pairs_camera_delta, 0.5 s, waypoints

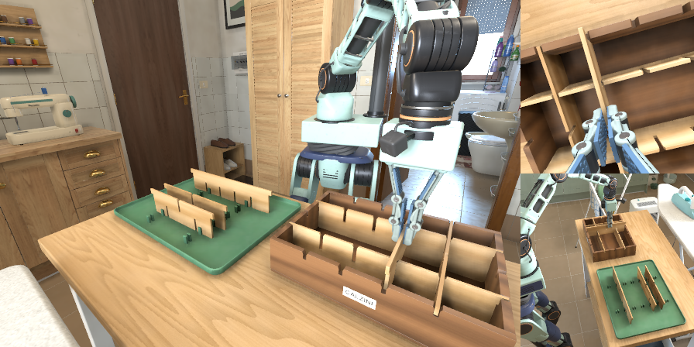R 243 96 437, 4 94 35, -79 -18 58, 4. Base. Camera 364, -4 -93 -36

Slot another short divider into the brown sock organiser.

position x=+1 y=+28 z=+10 rotation rx=-0.1 ry=-0.4 rz=+0.0 grip=-4 | base forward=+0 left=+0 turn_left=+0.0
